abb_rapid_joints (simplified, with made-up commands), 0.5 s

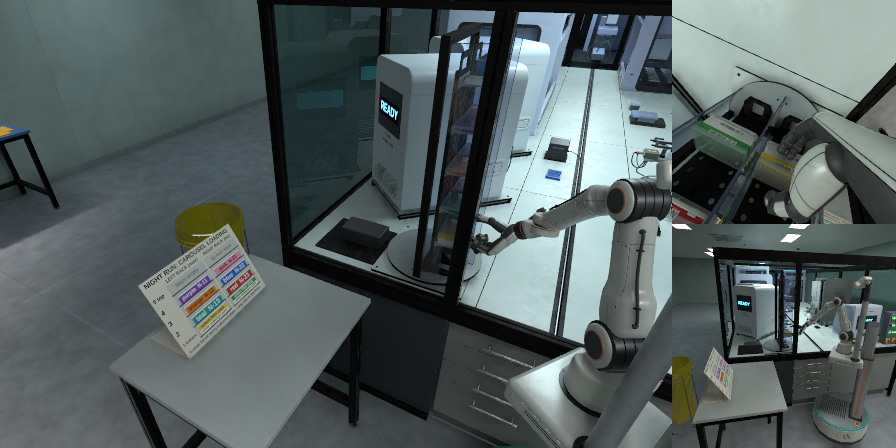R joints 24 15 120 -84 -41 -107, 713 -107 248, 92 38 -1, -1 0 -100, 68, tips 21 22 177, 34 111 178, 9 111 178, -14 57 94, -30 56 84. Torso joints 581. Base. Camera -278 898 1094, 78 -34 -53, -40 -92 -1
MoveAbsJ [24.4,15.3,119.9,-83.8,-41.4,-106.8], v10, fine, tool0;
g_MoveTo 68.0;
Set_thumb [21.2,21.7,176.6];
Set_index [34.2,110.7,178.2];
Set_middle [9.3,111.3,178.2];
Set_ring [-13.8,56.7,94.2];
Set_little [-30.1,55.8,84.2];
Set_torso [581.2];
Set_base [0.0,0.0,0.0];

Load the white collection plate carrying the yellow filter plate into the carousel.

MoveAbsJ [27.2,13.9,121.9,-84.2,-43.6,-107.3], v30, fine, tool0;
g_MoveTo 79.3;
Set_thumb [21.2,15.7,176.6];
Set_index [33.2,116.7,178.2];
Set_middle [9.3,117.5,178.2];
Set_ring [-13.8,56.6,94.2];
Set_little [-30.5,55.8,83.7];
Set_base [-0.1,0.0,0.0];
